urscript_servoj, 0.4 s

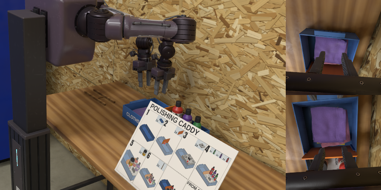R joints 93 43 -109 101 -71 1 62, 470 -182 164, -1 5 -100, 100 -8 -1, 38. L joints 84 7 -98 78 -71 1 65, 478 -64 159, -3 -17 -98, 100 -9 -1, 37. Torso joints 875. Base. Camera -744 -1329 846, 64 66 -39, 74 -67 8
servoj([1.6234, 0.7468, -1.8964, 1.7588, -1.2395, 0.0157, 1.0871]) # right
rq_move(167) # right
servoj([1.4646, 0.1299, -1.7103, 1.3531, -1.2428, 0.0133, 1.1308]) # left
rq_move(169) # left
set_torso([0.875])
set_base([0.000, 0.000, 0.0000])

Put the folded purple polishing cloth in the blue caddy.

servoj([1.7476, 0.8440, -1.9526, 1.9853, -1.2651, 0.0232, 1.1954]) # right
rq_move(121) # right
servoj([1.5868, 0.2716, -1.7839, 1.6752, -1.2278, 0.0297, 1.3226]) # left
rq_move(120) # left
set_torso([0.877])
set_base([0.000, 0.000, 0.0001])
